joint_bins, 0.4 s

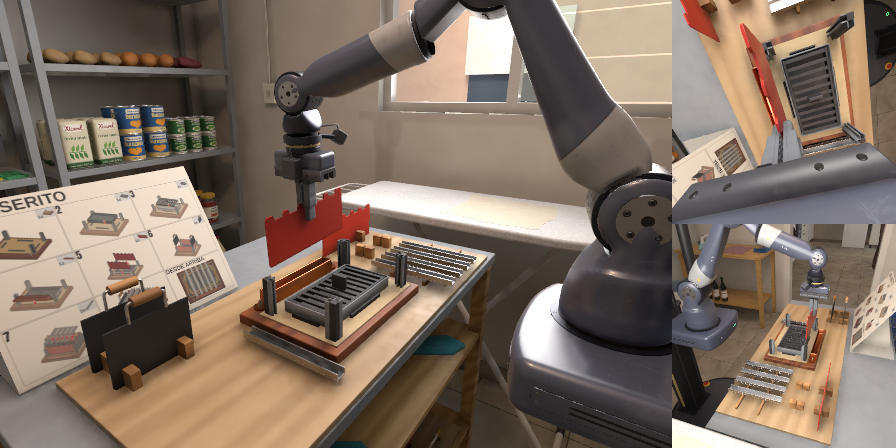R joints -10 40 70 -3 70 -79, 571 77 199, 0 -5 -100, -100 0 0, 3. Torso joints 535. Base. Camera 82 659 427, 56 -77 -31, -81 -58 -1

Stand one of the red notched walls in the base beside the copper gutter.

128 132 129 128 123 128 1 128 128 128 128
